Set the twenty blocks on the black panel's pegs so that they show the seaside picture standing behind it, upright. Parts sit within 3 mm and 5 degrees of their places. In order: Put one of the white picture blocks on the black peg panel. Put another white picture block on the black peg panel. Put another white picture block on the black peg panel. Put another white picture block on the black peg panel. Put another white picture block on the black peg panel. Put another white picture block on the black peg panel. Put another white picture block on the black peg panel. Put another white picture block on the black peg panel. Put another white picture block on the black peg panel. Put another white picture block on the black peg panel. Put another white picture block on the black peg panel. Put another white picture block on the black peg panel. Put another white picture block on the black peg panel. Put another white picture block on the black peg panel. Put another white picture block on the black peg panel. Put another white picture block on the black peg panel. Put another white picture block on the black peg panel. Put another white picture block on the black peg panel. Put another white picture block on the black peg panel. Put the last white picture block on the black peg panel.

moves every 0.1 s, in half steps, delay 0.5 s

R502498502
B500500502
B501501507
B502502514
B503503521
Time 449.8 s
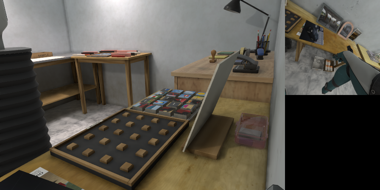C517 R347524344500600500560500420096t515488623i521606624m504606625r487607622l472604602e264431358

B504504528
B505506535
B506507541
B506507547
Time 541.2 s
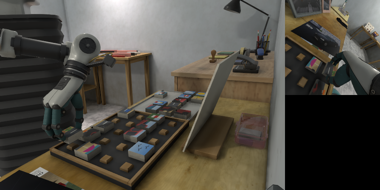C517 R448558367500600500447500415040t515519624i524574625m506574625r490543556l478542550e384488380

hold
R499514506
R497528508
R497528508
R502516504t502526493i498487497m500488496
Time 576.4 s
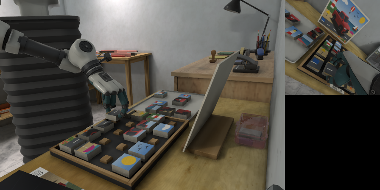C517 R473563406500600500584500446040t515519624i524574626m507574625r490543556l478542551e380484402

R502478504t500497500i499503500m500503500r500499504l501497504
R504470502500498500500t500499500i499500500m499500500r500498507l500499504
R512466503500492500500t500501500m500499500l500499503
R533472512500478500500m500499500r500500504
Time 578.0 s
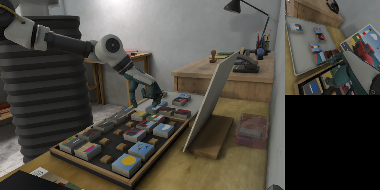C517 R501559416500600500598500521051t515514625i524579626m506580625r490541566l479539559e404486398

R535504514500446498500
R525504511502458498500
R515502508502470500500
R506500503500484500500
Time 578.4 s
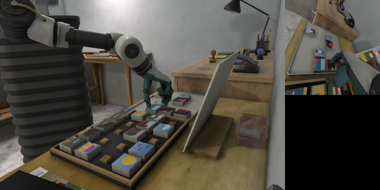C517 R511560420499600500581501558051t515514625i524579626m506580625r490541566l478539559e419487401

hold
hold
hold
R496510498
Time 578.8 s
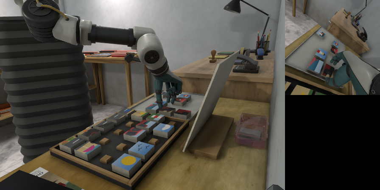C517 R518562423500600501555499583051t515514625i524579626m506580625r490541566l478539559e432487407

R494524495502502498500
R494526497
R498520500
hold
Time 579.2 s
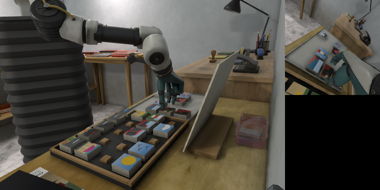C517 R518562423500600501553499585051t515514625i524579626m506580625r490541566l478539559e433487407

R500502502t500506500i500495500m500494500
Rt500511500m500490500
R500496500t500505500i500494500m500495500
R500486500t500500499i500499500m500499500
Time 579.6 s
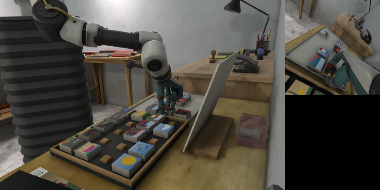C517 R518567422501600502554498584051t515514625i524579626m506580625r490541566l478539559e434488409

R500474500t501515497i499492499m500493498r500500499l501500499
R498462502498502500500t502531492i499486497m499486495r500500497l501500497
R498458502496508502500t504540486i498480494m499481492
R500466502498522502500m499481493r500500497l501500497
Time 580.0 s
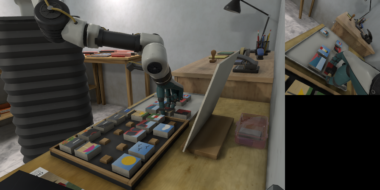C517 R518567422501600502554498584043t515517625i524576626m506575626r490541566l478539559e434488410

R502478500498538502500t504540486i498479495m500480493r500500497l501500498
R498488496500554502500i498479495l500500498
R499490494500566500500r500500497l500500498
R497490492500572498500t503537487i498481495m499482494l500500498
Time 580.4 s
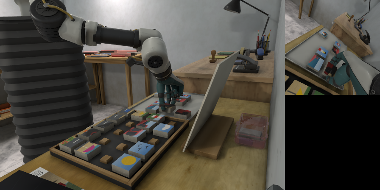C517 R518562421501600500556499583040t515519624i524574625m506574625r490540564l479539557e431487406

R495490491500574498500t503534489i498483496m499483495r500501497l500501498
R491490487500576500500t503532490i498484496m499484495r500501497l500501498
R488492484500576500500t503531491m499485495
R484494480498580500500t503530492i499485497r500501498l500501499
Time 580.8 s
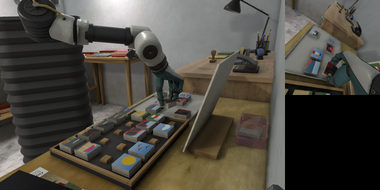C517 R518559420499600500584501555040t515519624i524574625m507574625r490540560l479540554e423488403

R480494478498584500500t503529492m499485496l500501499
R475494475498590500500m500486496r500501499
R469494474500592500500r500501499
R463496474500592500500
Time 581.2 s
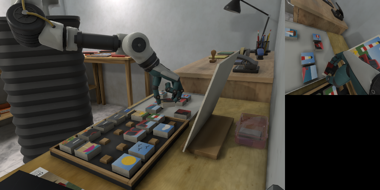C517 R517557417500600500599500513040t515519624i524574625m506574625r490541557l478541552e415492406

R459496473498592500500
R455496475498592502500
R452496476500592502500
R448496478500594502500
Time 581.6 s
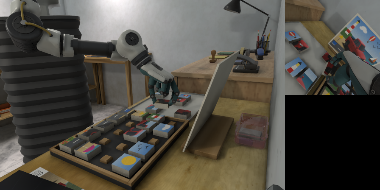C517 R512557412500600500589500455040t515519624i524574626m507574625r490542556l478542551e410496413

R446496480500592502500
R444496479500592502500
R444498479500590502500
R448500478500582502500
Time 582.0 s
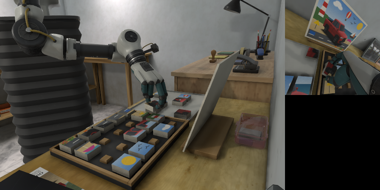C517 R502556406501600500539500408040t515519624i524574626m507574625r490543556l478542551e411499420

R454504477500572504500
R466506478500554504500
R478508481500538502500
R489504491
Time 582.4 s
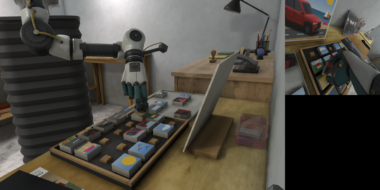C517 R492556403501600500485500401040t515519624i524574626m507574625r490543556l478542551e415500422

hold
hold
hold
R500496502500502500500
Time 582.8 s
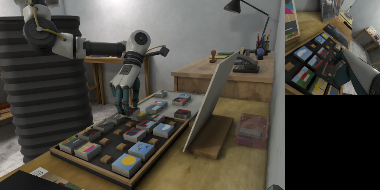C517 R485558398500600499447500415040t515519624i524574626m507574625r490543556l478542551e418498419

hold
R502506500
R506524501502500500500
R506532503
R502526504
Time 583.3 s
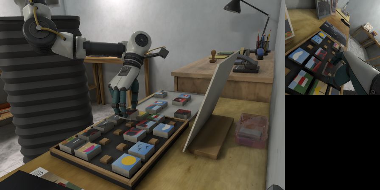C517 R485558398500600499446500416040t515519624i524574626m507574625r490543556l478542551e418498419

R500514504t502515497i499492499m499492498
R500506502t500501500i500499500m500499500
R500502500t500498500i500502500m500502500
R498498500t500496500i500504500m500504500
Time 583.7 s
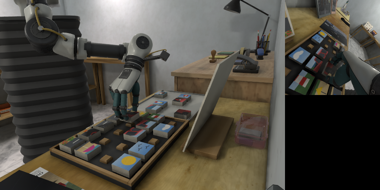C517 R485562397500600500445500416040t515519624i524574626m507574625r490543556l478542551e420499421

R498496500500502500500t500496500i500505500m500505500
R500494500i500503500m500503500
R502488502t500497500i500501500m500501500
R500482502t500497500m500499500
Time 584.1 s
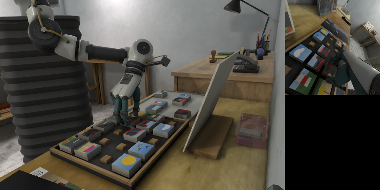C517 R485564398500600500446500416043t516517625i525575626m507575626r490543556l478542551e420499422

R500474502500498500500t499496500i500501500m500501500r500500503l500500503
R502466504500496500500t499499500i499500500m500501500r500499504l500499503
R508468515500486500500t500501500r500498507l501498506
R517480530500472500500r500499504l500499503
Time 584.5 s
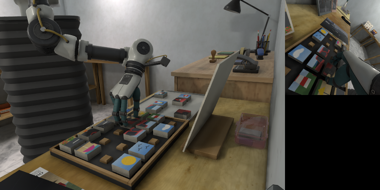C517 R485564397500600501445500417050t516515625i525580626m507580626r490543556l478542551e420499421

R529492550500452500500r500500504l500500503
R539498565500434500500t500501500r500500502l500500502
R545500578500422500500r500500502
R549502580498420500500r500500502
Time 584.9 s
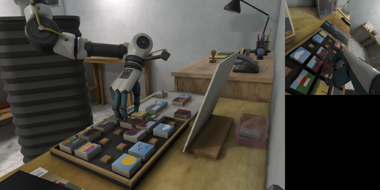C517 R486558399500600501450501413052t515513625i524580626m507580626r490541561l478540556e419498420

R549504578500420498500r500500502l501500501
R549506578500420498500r500499501
R549506578500420498500
R549508582500418498500l500499501
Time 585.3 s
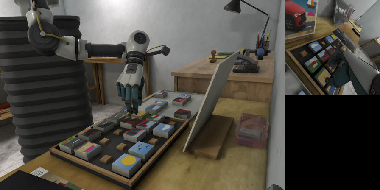C517 R493558410499600501487501401051t515513625i524580626m507580626r490541564l478540558e416502429

R546508576500422498500
R541508567500430498500
R534508554502444498500
R524508539502460500500
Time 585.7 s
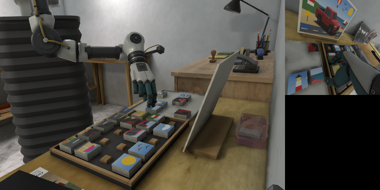C517 R504559427499600500547500412051t515514625i524580626m507580626r490540566l479540559e413505439

R515504524502476500500
R507500513
R500498504500498498500
R498498502
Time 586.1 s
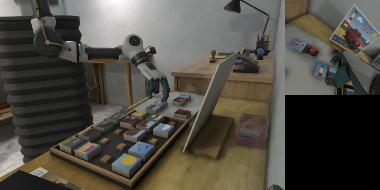C517 R512561438500600500579500438051t515514625i524580626m507580626r490540566l479539560e412505443

hold
R500498502500500500500
hold
R498506502
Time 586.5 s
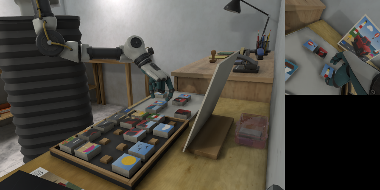C517 R513562441500600500585500447051t515514625i524580626m507580626r490540566l479539560e413505444

R496520504498498498500
R494528503496498496500
R496524502
R498514500
hold
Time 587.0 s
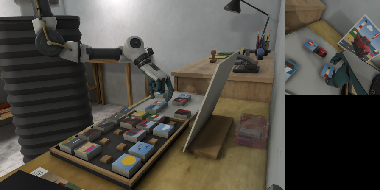C517 R513563442500600500585500447051t515514625i524580626m507580626r490540566l479539560e413505444

R502500502t500511500i500495500m500489500
hold
R502492504t500504500i500494500m500494500
R500482504i500498500
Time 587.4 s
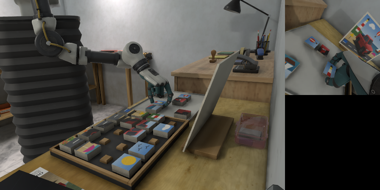C517 R513567442502600499585498448051t515514625i524580626m507580626r490540566l479539560e412506445

R500468502502500502500t501517496i499492498m499491496r500500499l500500499
R500460496502500504500t503533490i499486496m499485494r500500497l501500497
R502458484502500504500t504542485i498481495m499480492
R504466466r500500497l501501497
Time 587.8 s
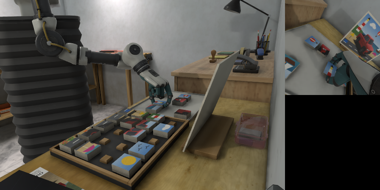C517 R513567442502600499585498448043t515518625i524576626m507575627r490540566l479539560e412506445

R507474442i498480495r500500497l501500497
R509480419500502500500
R511484405t503538486i499481495m499480493r500500497l500500498
R514488399t502536488i499482496m499481494r500500497l500500498
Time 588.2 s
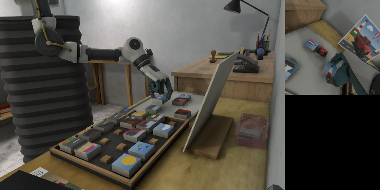C517 R513561441500600500585500448040t516519624i524575625m506574625r490540563l479539557e412505443

R514492399t502534489i499483496m499482494
R512494399500502500500t502532490i498484497m499483495r499501498l500501498
R511496405t502531491i498485497
R510500415t502530491i498486497m500484495
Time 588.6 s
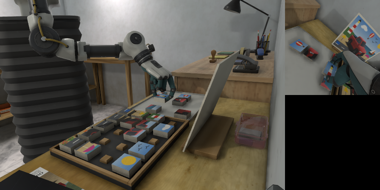C517 R515557426500600500585500447040t516520624i524575625m506574625r491540560l479539554e414502429

R508506432t502528492r500501499l500501499
R505506452m500485495
R503504474m499484495r500502499l500501499
R499500490t502529492
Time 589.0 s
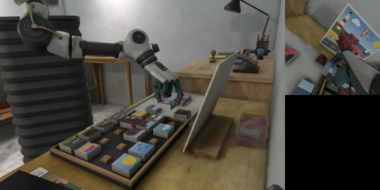C517 R518557403500600501584501447040t515520625i523575625m506574626r490540557l479540552e417495413

Rt502530491i499485497
hold
hold
Rt502532490i499484496m500483494
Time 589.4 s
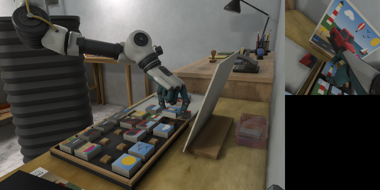C517 R519558395500600501584501446040t515520624i523575625m506574626r490541556l478541551e419492407

hold
R502498504
hold
hold
hold
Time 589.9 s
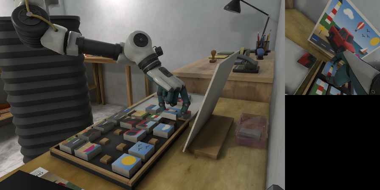C517 R519558394500600500584500446040t515520624i524575625m506574626r490542556l478541551e419492407

R498512502
R496526502498502500500
R496528502
R500516502t502524494i499488498m499487496
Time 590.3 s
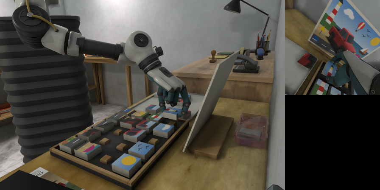C517 R519558394500600500584500446040t515519624i524574625m507574626r490542556l478541551e419492408

R500508502t500508499i500496500m500495499
R500506502t500499500i500501500m500501500
R500500500t500497500i500503500m500503500
R500496500t500496500i500505500m500505500
R500494500
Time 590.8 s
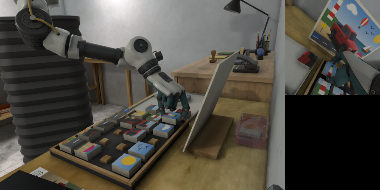C517 R518563394500600500584500446040t515519624i524574625m507574626r490542556l478541551e419494411

R500492500i500501500m500502500
R500486502t500497500i500498500m500499500
R500478502t500495500i499500500m500501500r500499502l500499501
R502468504t500498500i500501500m500501500r500497503l501497503
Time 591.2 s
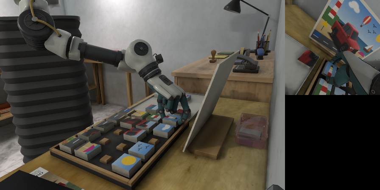C517 R519564394500600500584500446045t515517624i524577625m507577626r490542556l478541551e420494411

R503466508i500501500r500498506l500498505
R511474523t500502500m499500500r500499504
R520490539r500500503l500500502
R532504558r500500502l501500502
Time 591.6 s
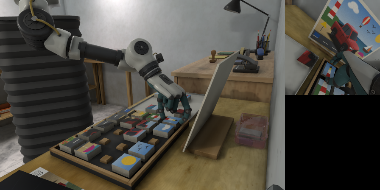C517 R519563394500600500584500446050t515514625i524578626m507579626r490542556l478541551e419493410

R536510569500498500500r500500502
R538512571r500500502
R533512562r500500502l500500502
R525510545r500500502
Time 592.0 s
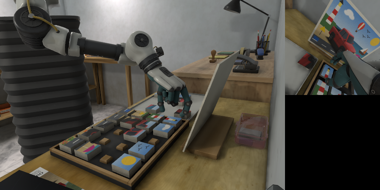C517 R521558398500600500584500446052t515513625i524579625m506580626r490540562l478539556e420494411

R517506530l500500502
R506502515
hold
hold
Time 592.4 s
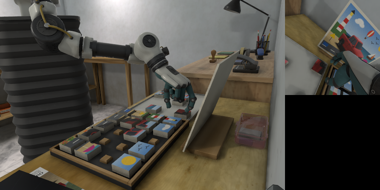C517 R528561411500600500584500446051t515514625i524579625m506580626r490540564l479539558e427498424

hold
hold
hold
R498496500
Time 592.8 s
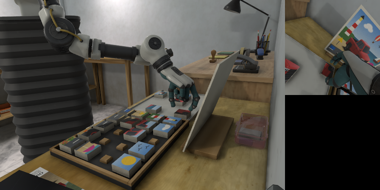C517 R530562414500600500584500446051t515514625i524579625m506580626r490540566l478539560e430499428

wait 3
R500512500498500498500
R502526500498500496500
R500530502
R500518502
R500508502
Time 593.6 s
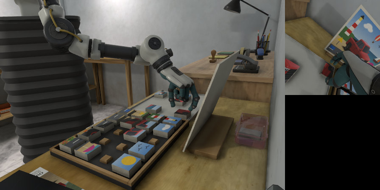C517 R530562414500600500584500446051t515514625i524579625m506580626r490540566l478539560e430499428

Rt500506500i500495500m500493500
R498498500t500511500m500489500
R496496500t500506500i500495500m500494500
R496486500t500500499i500499500m500498499
